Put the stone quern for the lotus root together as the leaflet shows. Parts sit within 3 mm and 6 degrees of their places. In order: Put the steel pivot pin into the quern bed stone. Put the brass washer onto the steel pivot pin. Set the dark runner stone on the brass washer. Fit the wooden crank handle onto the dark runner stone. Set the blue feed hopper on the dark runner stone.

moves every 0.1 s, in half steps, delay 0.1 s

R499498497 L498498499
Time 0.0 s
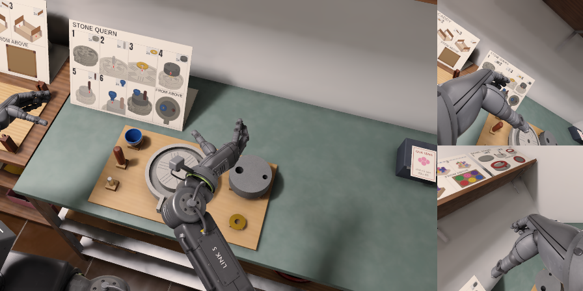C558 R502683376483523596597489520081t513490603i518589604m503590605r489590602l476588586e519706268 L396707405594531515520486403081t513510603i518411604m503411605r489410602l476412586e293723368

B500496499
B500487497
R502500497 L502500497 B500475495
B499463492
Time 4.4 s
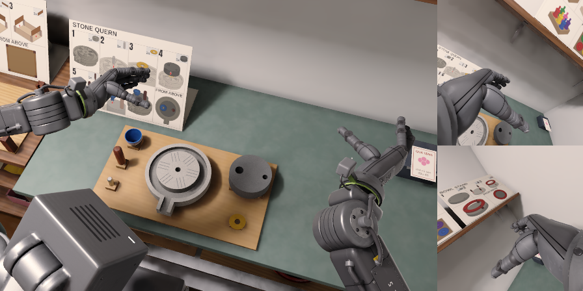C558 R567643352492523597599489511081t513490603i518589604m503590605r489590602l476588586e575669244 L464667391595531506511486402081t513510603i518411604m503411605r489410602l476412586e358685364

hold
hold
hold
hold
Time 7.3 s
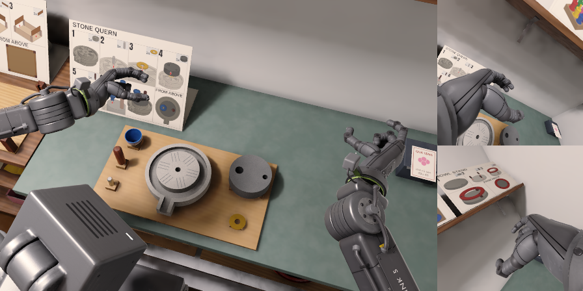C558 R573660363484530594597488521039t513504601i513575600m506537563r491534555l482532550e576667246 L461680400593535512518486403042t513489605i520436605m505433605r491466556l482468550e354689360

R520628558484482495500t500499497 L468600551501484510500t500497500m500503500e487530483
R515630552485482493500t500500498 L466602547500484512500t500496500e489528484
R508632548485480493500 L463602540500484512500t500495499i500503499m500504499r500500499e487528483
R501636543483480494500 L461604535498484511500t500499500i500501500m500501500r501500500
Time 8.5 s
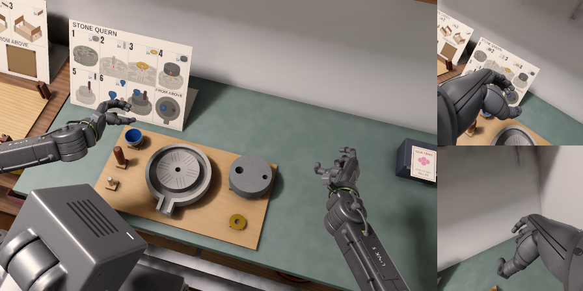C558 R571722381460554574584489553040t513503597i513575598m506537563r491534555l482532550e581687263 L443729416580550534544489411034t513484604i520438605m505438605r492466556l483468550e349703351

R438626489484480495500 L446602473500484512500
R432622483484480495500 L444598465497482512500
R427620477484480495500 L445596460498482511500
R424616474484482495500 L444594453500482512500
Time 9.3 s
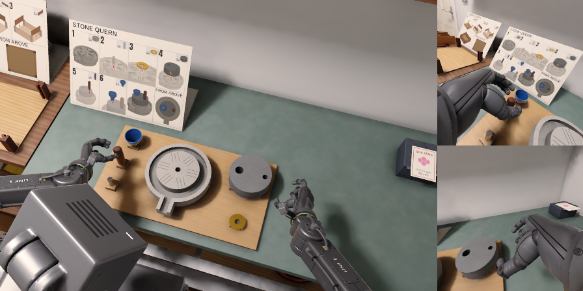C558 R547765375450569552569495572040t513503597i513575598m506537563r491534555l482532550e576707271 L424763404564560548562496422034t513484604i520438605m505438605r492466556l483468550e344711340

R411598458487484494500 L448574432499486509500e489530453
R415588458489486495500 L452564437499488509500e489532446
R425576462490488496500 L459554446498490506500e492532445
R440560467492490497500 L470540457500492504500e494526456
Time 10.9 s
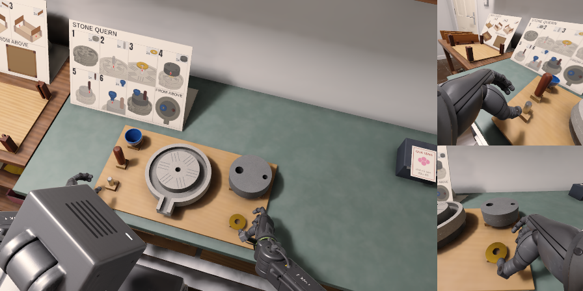C558 R526787364447575539559500581040t513503597i513575598m506537563r491534555l482532550e570719273 L412779389554565553570500429034t513484604i520438605m505438605r492466556l483468550e342718328

hold
hold
R500498496
hold
L499498497
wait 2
R488514504 L511512509e512522496
R478530512 L523526519e525542490
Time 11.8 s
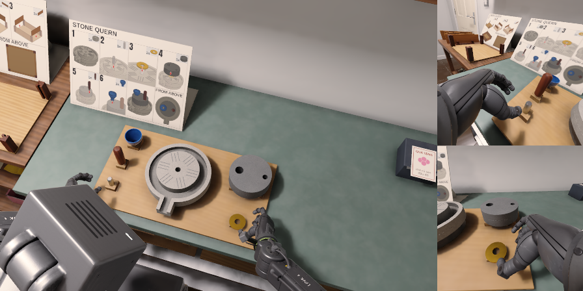C558 R526787364447575539559500581040t513503597i513575598m506537563r491534555l482532550e570719272 L412779389554565553570500429034t513484604i520438605m505438605r492466556l483468550e342718328

R472540515 L530536528e536556487
R472540518 L531538529e540558485
R474536515 L527534524e536550487
R478530512 L523528519e531542489
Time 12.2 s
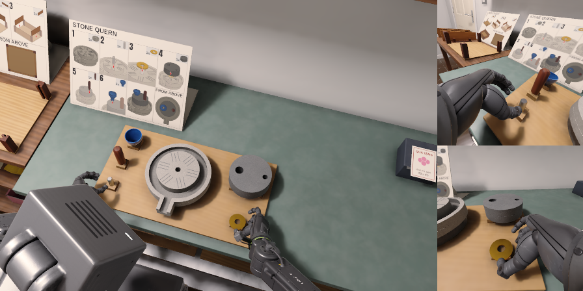C558 R522794367447575539559500581040t513503597i513575598m506537563r491534555l482532550e566726276 L416785394554565553570500429034t513484604i520438605m505438605r492466556l483468550e348727326

R482524510 L518522516e527534491
R485520509 L516518515e524530492
R490514505 L511512509
R493508503
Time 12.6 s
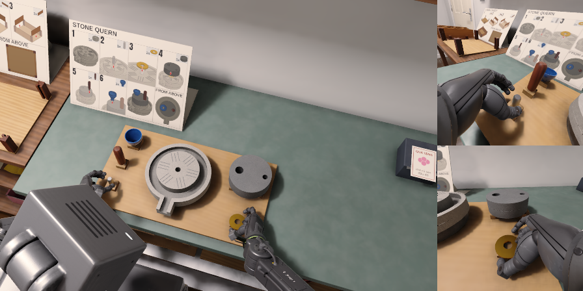C558 R519798369447575539559500581040t513503597i513575598m506537563r491534555l482532550e563729277 L420789397554565553570500429034t513484604i520438605m505438605r492466556l483468550e352732324

L503502499
Rt500502497i500497497 Lt500498500i500502500m500503500r499500500
Rt500505494i500495494 Lt500496500i500504500m500505500
Ri500496494 Lt500496500i500504500m500505500
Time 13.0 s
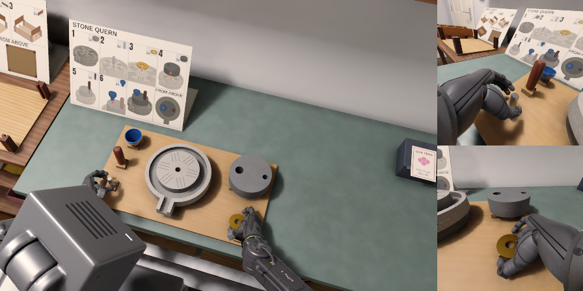C558 R519798369447575539559500581039t513504597i513574597m506537562r491534555l482532550e563729278 L420789397554565553570500429033t513484604i520438605m505438605r492466556l483468550e353733324

Rt500502499i500496497 Lt500496500i500504500m500505500
Rt499498503i500495499 Lt500497500i500504500m500505500
Lt500497500i500504500m500505500
Ri501495500 Lt500497500i500505500m500505500
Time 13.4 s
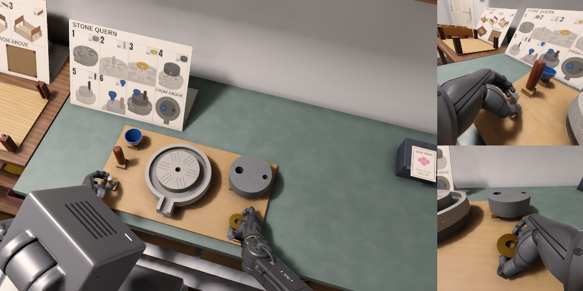C558 R519798369447576539559500581034t513506594i513568592m506537562r491534555l482532550e563730278 L420789397554565553570500429022t513479604i520443605m505445605r491466556l482468550e353733324

Ri501495500 Lt500496500i500505500m500505500
Rt500501500i500499500 Li500505500m500505500
Rt500506500i500497499m499500500l500501499 Lt500496500i500505500m500505500
Rt501510499i501493497m500500498r500500498l500500498 Lt500501500i500505500m500500499
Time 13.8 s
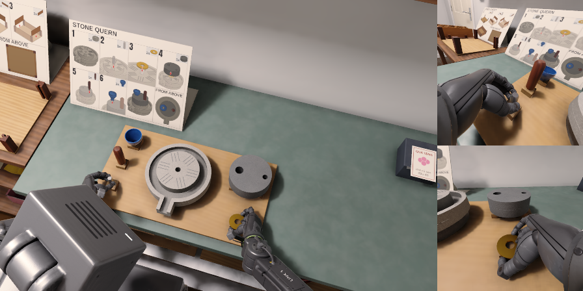C558 R519798369447576539559500581033t512505595i513564592m506537561r491534555l482532550e563730278 L420789397554565553570500429013t513476604i520450605m506451606r491466556l482468550e353733324

Rt501512499i501490497m500500497 Li500505500
Rr500500498l501500498 Lt500494499i500501499m500504499
Rt500512498i501491498m500500497r500500498l501501498 Lt501486497i499503498m499507498r500500498l500499499
Rr500500498 Lt501481494i499505497m499509497l500500498
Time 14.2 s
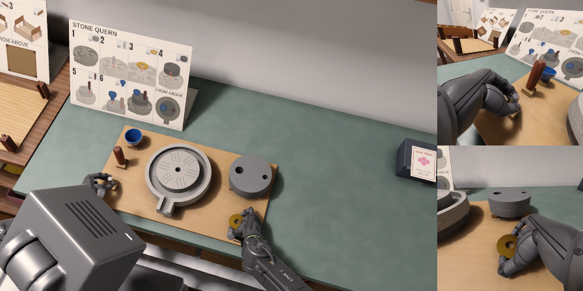C558 R519798369447576539559500581030t512507595i514563591m505537558r491534553l482533548e563730278 L420789397554565553570500429013t513477605i520453606m506451605r491466556l482468550e353733324

Rt501512498m500500498r500500498l500500498 Li498508497m499509496r500500497
Rt501509497i501493498m500500498r500500498l500500498 Ll501500498
Rm500500498r500500498 Lm500510496r500500498l501499498
Rm500500498r500501498l500501498 Lm500510495r500500498
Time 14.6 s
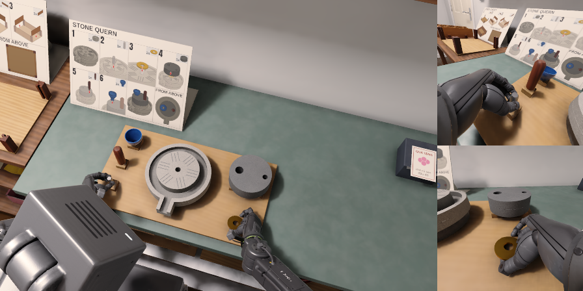C558 R519798369447575539559500581025t512511594i514560590m505537556r492534551l482533546e563730278 L420789397554565553570500429010t513474604i520452605m505452606r491466553l482467548e353733324

Rm500500498r500501498 Lr500500498l500500498
hold
Lr500500498l500500498
hold
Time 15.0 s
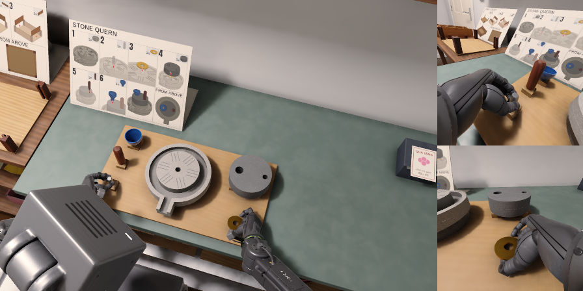C558 R519798369447575539559500581025t512511593i514560590m505537553r492534548l482534544e563730278 L420789397554565553570500429010t513475604i519452605m506452605r492466550l482467545e353733324

Rt502508498m500501499r500501499l500501499
Lr500499498l500499499
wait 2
R499484497 L498480499e495498492
R499470497 L501460498e491494487
R498454499t503510497i502488496r500501499 L506442499500502500500r500499499l500499499e488490493
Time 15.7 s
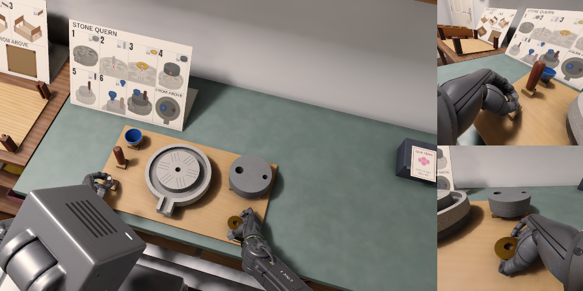C558 R518798369447575539559500581025t511512593i514560591m505538552r492535547l482535543e563730278 L420788397554565553570500429010t513475604i519452605m506453605r492465548l482466544e352733324

R496446502t502511495i501492498 L516434501500504500500e488486504
R486446510500502500500t501508497i501494500 L539430506500512500500
R481452512t500506498i500496501 L552436507500516500500
R485468509t501505499i501496500 L542456505
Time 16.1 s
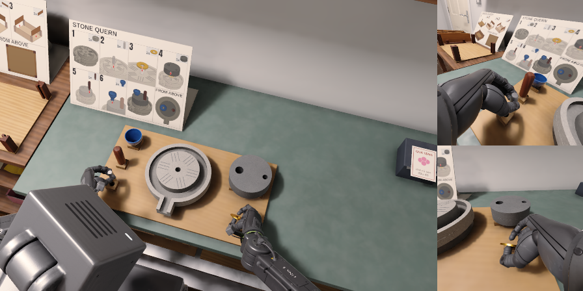C558 R517789370447575539559500581006t514524589i516548588m505538552r492536547l482535543e566726278 L424778398556565551568500426010t513475604i519452605m506453605r492465547l482465543e351731324

Rt500498502i499502503m500499510r500498509l501498507
Rt501502502i500499503
Rt500503502 L501496498501502498500
Ri500496501 L499498497
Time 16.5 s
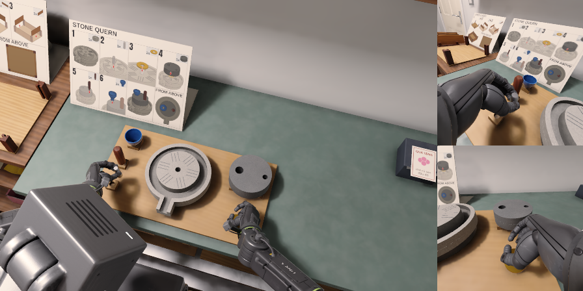C558 R516787371447575539559500580001t515527591i516546591m505537562r492534555l482533549e566725279 L428774398558565549564500423010t513475604i519452605m506453605r492465547l482465543e352731326

Rt500505500i500496500m500500501
Rt500505500
Rt500498500i499507500
R504500493t500491500i498514500
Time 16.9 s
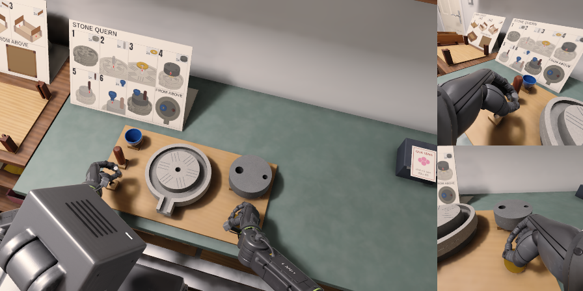C558 R516787371447575539559500580000t514531591i516544592m505537562r492534555l482533550e566725279 L428774398559565549564500423010t513475604i519452605m506453605r492465547l482465543e352731326

R509500489t499486500i498516500
R515502484t499483501i498517500 Lt502483495i499506498m499510495r500499500
R519502481t498484503i498518504
R522504476t499487505i499515506
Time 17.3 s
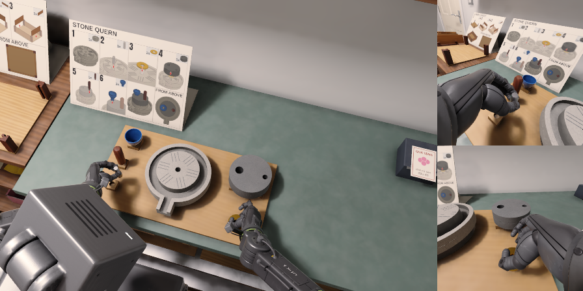C558 R517787370447575539559500580022t514515592i513563592m505537562r492534555l482533550e567724278 L428774398559565549564500423010t513475604i519452605m506453605r492464547l482465543e352731326

R522504476500498500500t499491504
R522504476t500495503
R522504481t500497502
R518504483
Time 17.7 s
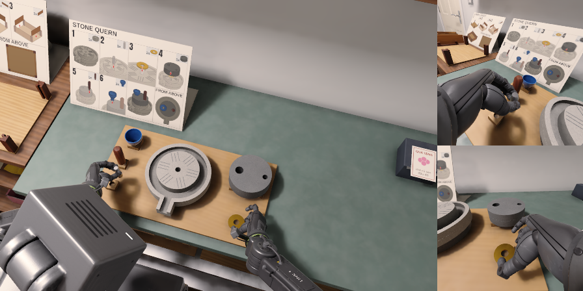C558 R521788366447575539559500581040t513504597i513575598m505537562r492534555l482533550e568722275 L428774398559565549564500423010t514475605i519452605m507453605r492464547l482465543e352731326

R515504484
R511502486
R509500489
R504500493 Lt500483494m498511494
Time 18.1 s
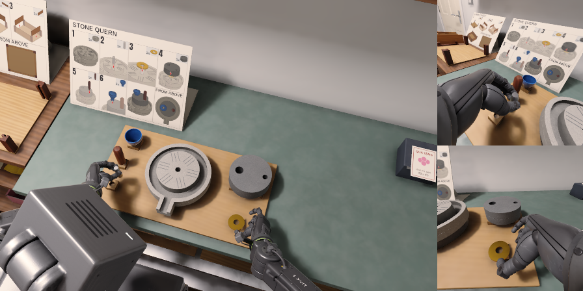C558 R524788364447575539559500581040t513503598i513575598m505537562r492534555l482533550e569721272 L428774398559565549564500423010t514475605i519452605m507453605r492464547l482465543e352731326

hold
hold
hold
hold
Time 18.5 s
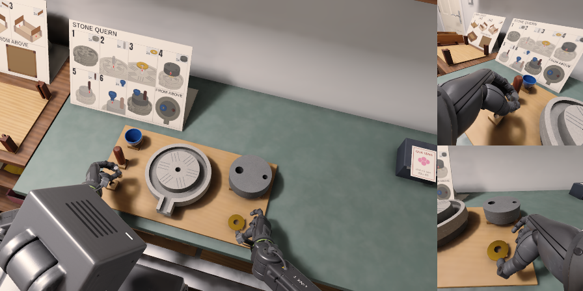C558 R524788363447575539559500581040t513503598i513575598m505537562r492534555l482533550e569721272 L428774398559565549564500423010t514475604i519452605m506453605r492464547l482465543e352731326

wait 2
R491512506t500497503i500503504 Lt499484495m499510495
R483524515
R478532519t500498502
R478532519
R480528516
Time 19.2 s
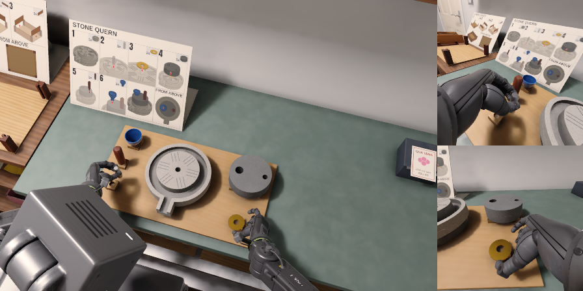C558 R522792366447575539559500581045t513500600i513579602m505537562r492534555l482533550e566725274 L428774398559565549564500423010t513475605i519452605m505453605r492464547l482465543e352731326

R480524513t500502498i500497497
R484522511t500505494i500495494
R485520509t500505494i500496494
Rt500505494i500496494e491508514
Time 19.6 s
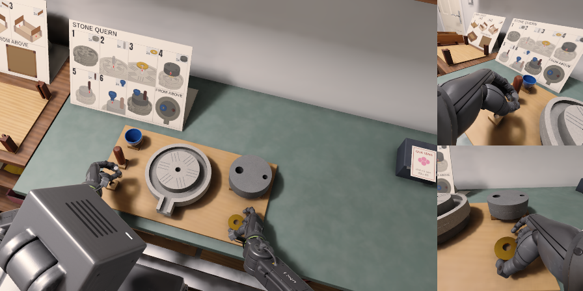C558 R519796368447575539559500581038t513504597i513574597m505537562r492534555l482533550e563729276 L428774398559565549564500423010t513475605i519452605m505453605r492464547l482465543e352731326

Rt500504495i500496495
Rt500504497i500495497
Rt500506498i500495498
hold
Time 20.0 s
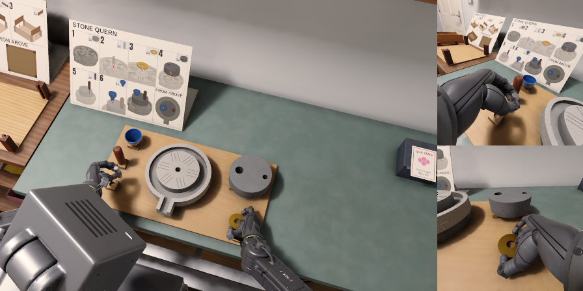C558 R518798369447575539559500581031t513509591i513568592m505537562r492534555l482533550e563729278 L428774398559565549564500423010t513475605i519452605m505453605r492464547l482465543e352731326

Rt500501500i500498499
R498500499t500503500i501495499m500500498r500500499l500500499
Rt500507500i501491498m500500497r500500497l500500498
Rt500509499i501491498
Rt500510498i501490498m500500497r500500498l501500498
Rr500500498l501500498
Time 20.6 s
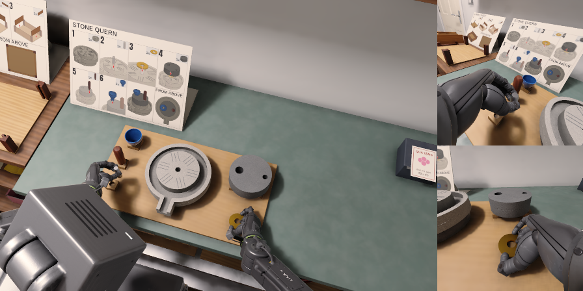C558 R518798369447575539559500581027t513512591i513566591m505537559r492534553l482533548e563729278 L428774398559565549564500423010t513475605i519452605m505453605r492464547l482465543e352731326

Rt500510498i501489498m500500497r500500498 Lt499483495i500506498
R499492497r500500498l500500498 L501488498
R499476497 L501472498
R498458499m500500498r500500498l500500498 L509456501500504500500
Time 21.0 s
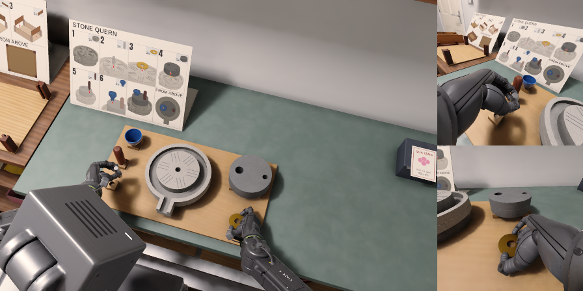C558 R518797369447575539559500581027t513512591i513566592m505537556r492534550l483533545e563729278 L428773398559565549564500423010t513475605i521453605m505453605r492464547l482465543e351730326

R496444502 L522448502500510500500
R485438509 L548452507500518500500
R468436520500502500500i502489497m500501498r500501498l500501499 L576464510500528500500
R450434535500504500500 L603478513500536500500e547518546
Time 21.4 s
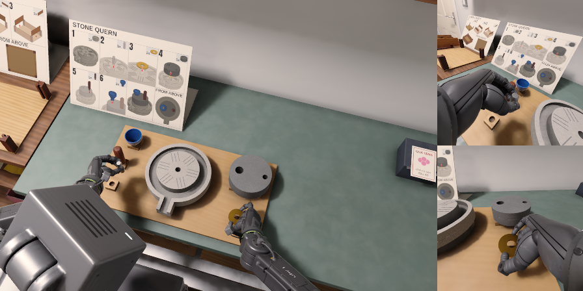C558 R516787371447575539559500581027t513512591i513566592m505537554r492534549l482533544e566725279 L434766399562565544558500418010t513475605i521453605m505453605r492464547l482465543e353730330

R432434544500506500500 L618490515501538498500e560524552
R422432552500508500500 L624498517501536498500e573528553
R417430556500508500500r499501499l500501499 L627504516501534498500e581530551
R422432552500508500500 L619506514500530500500e582524547
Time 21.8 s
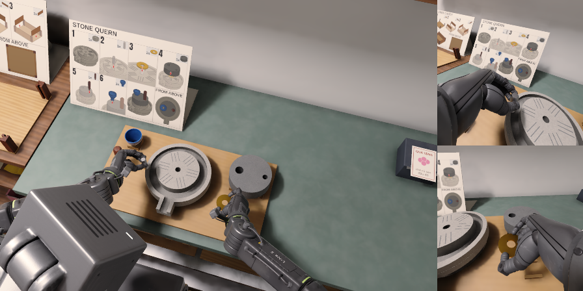C558 R505777379449576541562500578028t513512591i514566592m505538553r492535547l482534543e562728288 L454765402570565531541500409010t513475605i521453605m505453605r492464547l482465543e363734338

R431440546 L608508512500526500500e576518541
R442452536501506498500 L586506510500520500500e564512533
R455466526 L565506506500514500500e549508524
R470480517 L541508502502510501500e531506515
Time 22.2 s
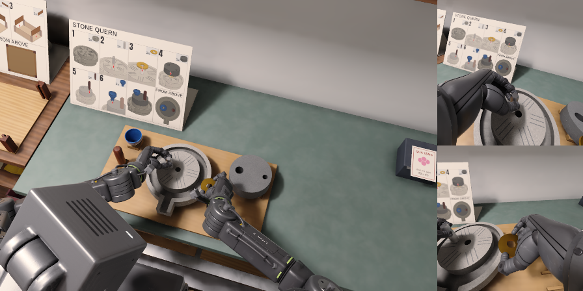C558 R496769385450576542565500576028t513512591i514566592m505538553r491536547l482535542e558730296 L468766403573565522530500405010t513475605i521453605m505453605r492464547l482465543e372737342

R483494508502502501500 L522512499
R493502503 L508510498
R496504500
R498502499 Lt501483494i498505498m499511494
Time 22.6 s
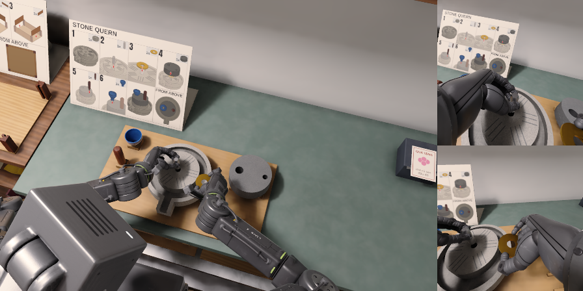C558 R493769387451575543566500576028t513512591i514566592m505538553r491536547l482535542e555732299 L472768404573565520527500404010t513475605i521453605m505453605r492464547l482465543e376738344

L498500499
hold
hold
hold
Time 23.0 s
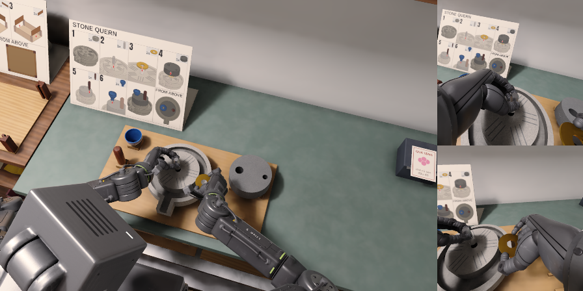C558 R493769387451575543566500576028t513512591i514566592m505538553r491536547l482535542e554732299 L472768404573565520527500404010t513475605i520452605m505453605r492464547l482465543e376738344

hold
L499500497
L499506497
L499510497
Rt501510498r500501500 L497512498
L497512498
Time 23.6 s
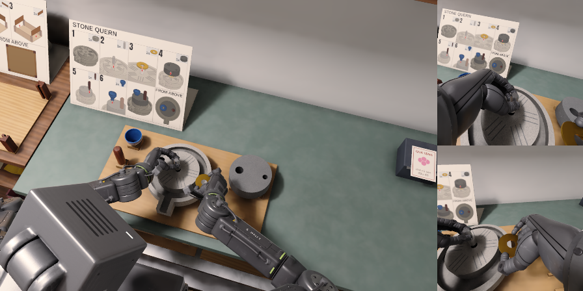C558 R493769387451575543566500576028t513512591i514566592m505538553r491536547l482535542e554732299 L472770404573565521527500404010t513475605i520452605m505453605r492464547l482465543e377738343

L499512497
L502512497
L502512497
L502514497
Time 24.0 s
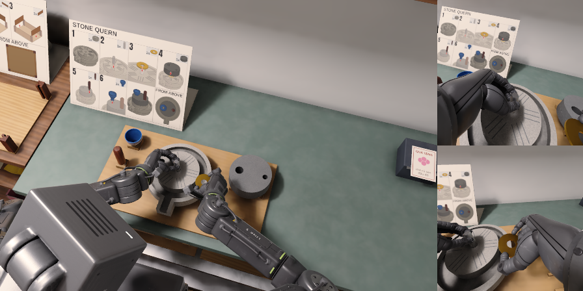C558 R493769387451575543566500576028t514512591i514566592m505538553r491536547l482535542e554732299 L472772404573565520527500404010t513475605i520452605m505453605r492464547l482465543e377739343

L501514498
L501512498
L501512498
L499512497
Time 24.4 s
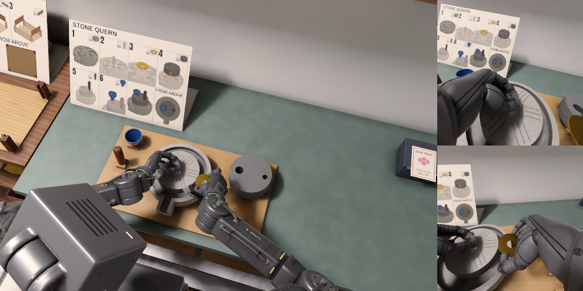C558 R493769387451575543566500576028t514512591i514566592m505538553r491536547l482535542e554732299 L472774404573565520527500404010t513475605i520452605m505453605r492464547l482465543e378740342

L499512497
L499512497
L499514497
L499512497
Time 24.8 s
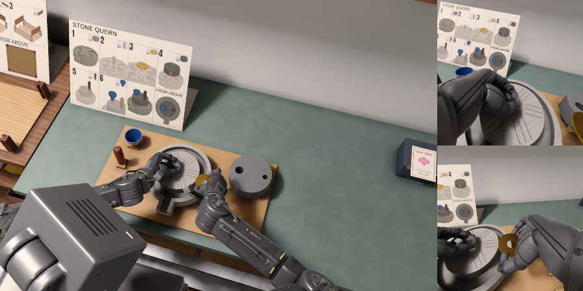C558 R493769387451575543566500576028t514512591i514566592m505538553r491536547l482535542e554732299 L472777404573565521527500404010t513475605i520452605m505453605r492464547l482465543e378741341

hold
L499498497
hold
hold
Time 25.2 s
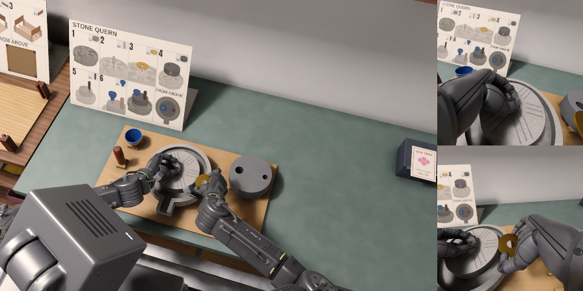C558 R493769387451575543566500576028t514512591i514566592m505538553r491536547l482535542e554732299 L472777404573565521527501404010t513475605i520452605m506453605r492464547l482465543e378741341

hold
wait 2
Lt500486496i499504499m499509496
L498498499t500495499i500502500m500503499
L497496498t500501500i500499500m500499500
